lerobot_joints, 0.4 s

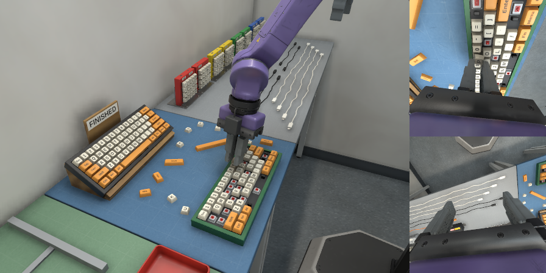R joints 145 31 70 114 105 101 -139, 353 -58 1146, 0 0 -100, 0 100 0, 94. L joints 138 -12 -21 116 36 -30 61, 441 367 879, 2 18 -98, -100 7 0, 14. Torso joints 743. Camera 195 877 1320, 45 -69 -56, -84 -54 0
{"right_j1.pos": 144.7, "right_j2.pos": 30.8, "right_j3.pos": 70.2, "right_j4.pos": 113.8, "right_j5.pos": 105.0, "right_j6.pos": 101.4, "right_j7.pos": -139.4, "right_grip.pos": 100, "left_j1.pos": 137.8, "left_j2.pos": -11.7, "left_j3.pos": -20.6, "left_j4.pos": 115.7, "left_j5.pos": 36.0, "left_j6.pos": -30.3, "left_j7.pos": 60.6, "left_grip.pos": 15, "t1.pos": 742.5}

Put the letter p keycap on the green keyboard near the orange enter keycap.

{"right_j1.pos": 144.7, "right_j2.pos": 30.8, "right_j3.pos": 70.2, "right_j4.pos": 113.7, "right_j5.pos": 105.0, "right_j6.pos": 101.4, "right_j7.pos": -139.5, "right_grip.pos": 100, "left_j1.pos": 139.2, "left_j2.pos": -14.4, "left_j3.pos": -17.4, "left_j4.pos": 118.2, "left_j5.pos": 35.3, "left_j6.pos": -30.8, "left_j7.pos": 75.1, "left_grip.pos": 12, "t1.pos": 742.2}
